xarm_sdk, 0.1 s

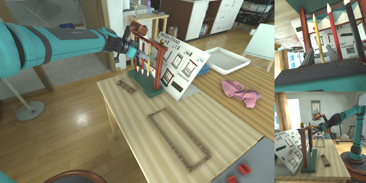R 788 95 241, 76 -41 -51, 47 88 0, 44. Camera 250 -283 571, 58 47 -67, 62 -78 -1
arm.set_servo_cartesian([787.9, 94.7, 241.1, -179.6, 59.6, 152.1])
arm.set_gripper_position(337)

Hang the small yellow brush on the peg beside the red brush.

arm.set_servo_cartesian([743.5, 114.6, 251.0, -179.5, 59.5, 152.1])
